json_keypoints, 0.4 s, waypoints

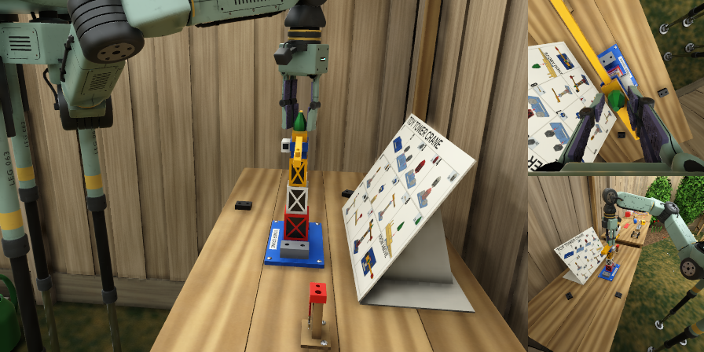R 727 23 1018, 0 0 -100, -94 33 0, 37. Base. Camera 903 -800 1173, -28 91 -31, 95 30 1
{"arm": {"points": [727.2, 23.0, 1138.0, 753.5, 13.5, 1017.9, 700.0, 32.3, 1018.1]}, "base": [0.0, 0.0, 0.000]}

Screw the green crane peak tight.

{"arm": {"points": [726.8, 22.7, 1140.9, 754.7, 25.1, 1020.8, 698.2, 19.7, 1021.0]}}
